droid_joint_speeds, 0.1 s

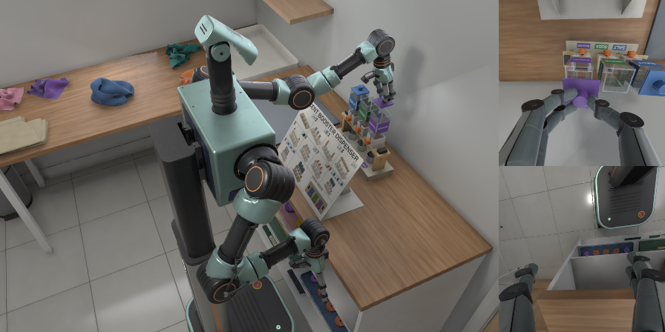R joints -40 8 135 0 -95 -80, 206 -281 40, 0 -11 -99, 9 99 -11, 126, tips 0 -75 146, 12 74 147, -12 74 147. L joints 68 -11 52 -3 -108 -87, 708 125 351, 20 -5 -98, 9 100 -4, 11, tips 0 14 145, 12 -14 146, -12 -13 147. Torso joints 830. Base. Camera -216 -892 1315, 24 66 -71, 92 -40 -6

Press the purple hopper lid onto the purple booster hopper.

[0.00, 0.00, 0.00, 0.00, 0.00, 0.00, 0.00, 0.000, 0.000, 0.000, 0.000, 0.000, 0.000, 0.000, 0.000, 0.000, -0.11, -0.03, 0.02, -0.04, 0.08, 0.01, 1.00, 0.000, 0.000, 0.000, 0.000, 0.000, 0.000, 0.000, 0.000, 0.000, 0.000, 0.000, 0.000, 0.00]
